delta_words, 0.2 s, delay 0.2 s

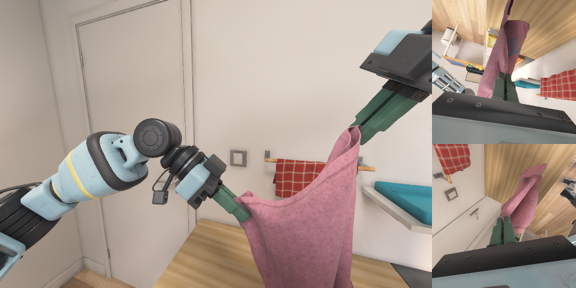R 211 25 228, -29 84 46, 12 51 -85, 3. L 48 176 262, 75 65 -15, 19 0 98, 3. Base. Head 20 10. Camera 604, 0 17 98, 100 0 0

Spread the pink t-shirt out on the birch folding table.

R left 11 down 6 near 9 tipnear 1 cw 10 tipright 1 close 3 L left 40 up 33 away 12 tipaway 12 ccw 1 tipleft 8 close 2 E500501
